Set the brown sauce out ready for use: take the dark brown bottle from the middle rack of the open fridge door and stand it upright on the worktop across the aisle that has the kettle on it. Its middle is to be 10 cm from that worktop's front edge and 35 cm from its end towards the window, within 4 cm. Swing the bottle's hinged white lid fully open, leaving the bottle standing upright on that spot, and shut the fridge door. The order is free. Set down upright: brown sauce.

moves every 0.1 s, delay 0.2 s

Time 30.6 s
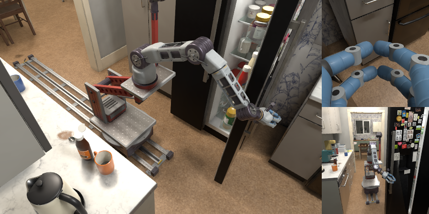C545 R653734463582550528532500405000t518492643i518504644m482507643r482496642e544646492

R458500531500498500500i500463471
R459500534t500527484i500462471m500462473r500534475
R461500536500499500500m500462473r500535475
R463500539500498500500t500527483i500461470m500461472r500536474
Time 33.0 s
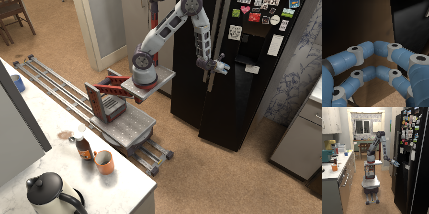C545 R613734580572550548556500417000t518494643i518504644m482505643r482496643e538613550

R510500520500498499500t500527483i500462470m500462472r500537472
R508500514t500527483i500461470r500537472
R509499510500499500500m500462472r500538472
R508499509t500522487i500466476m500467478r500532478
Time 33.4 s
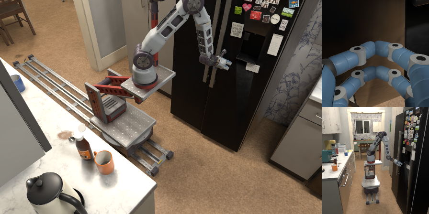C545 R618734590571550550558500419000t518496643i518505644m482505643r482496643e540615556

R505500506t500515491i500473483m500475485r500524485
Rt500509496i500482491m500484492r500516492
Rt500502499i500492497m500494497r500506497
Rt500497500i500499500m500501500r500499500
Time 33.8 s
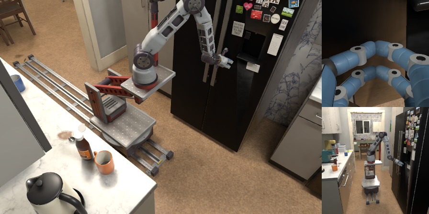C545 R620734592570550551558500419000t518494644i518505645m482506644r482495644e541615557

Rt500497500i500499500m500501500r500499500
hold
R497499492500501500500i500499500
R492496477500504501500t500511495i500483490m500483491r500516491
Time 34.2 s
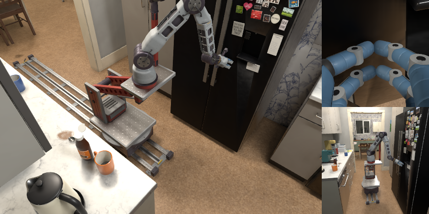C545 R619734592570550550558500419000t518491644i518505646m482508645r482493645e541615557

R488494466499506502500t500514492i500480487m500480488r500520488
R487494463499507502500t500517490i500476483m500476484r500524484
R488494463499507501500t500509495i500484490m500484491r500516491
R487494463499507501500t500477508i500518507m500517507r500482507
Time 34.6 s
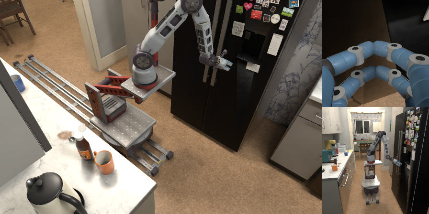C545 R614732577574552543551501414000t518493643i518503644m482505643r482495643e536611551

R487494463499507502500t500442507i500557508m500556508r500443508
R487495463499507502500t500435503i500571503m500570503r500428502
R490496472499505501500t500454495i500558494m500556495r500443495
R496498487t500478494i500528492m500527493r500473493
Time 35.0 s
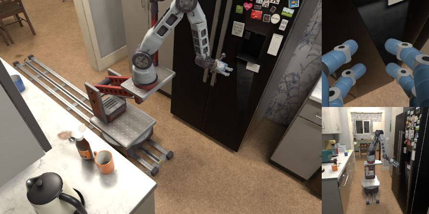C545 R609730562576554536543500410091t518443652i518549654m482551654r482449653e530607544

Rt500492497i500510497m500508497r500493497
R501500500500501500500t500498499m500501499
R500500500t500503500i500499500m500498500r500501500
Rm500498500r500501500
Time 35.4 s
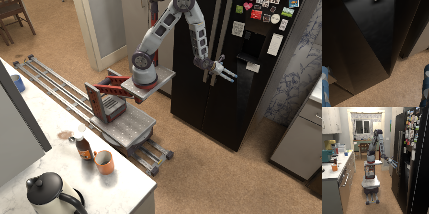C545 R608729559577554534541500409126t518421646i518578646m482578647r482423647e528607543

Rt500502500m500501498
Rt500501500m500503497r500501500
Ri500499500m500504497
hold
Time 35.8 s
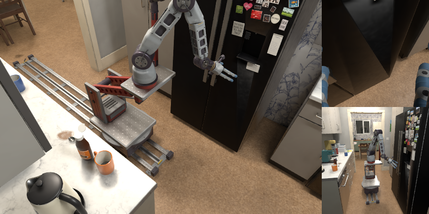C545 R608729559577554534540500409126t518425646i518575647m482572649r482425647e528607543

Rm500502498
Rt500501500m500500499r500501500
hold
hold
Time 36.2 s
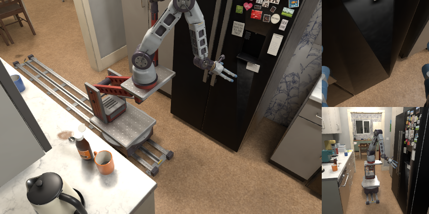C545 R608729559577554534540500409126t518426646i518574647m482574647r482426647e528607543

hold
hold
hold
hold
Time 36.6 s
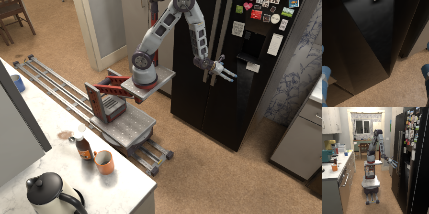C545 R608729559577554534540500409126t518426646i518574647m482574646r482426647e528607543

hold
hold
hold
hold
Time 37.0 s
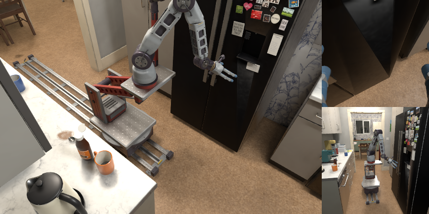C545 R608729559577554534540500409126t518426646i518574647m482574646r482426647e528607543

done
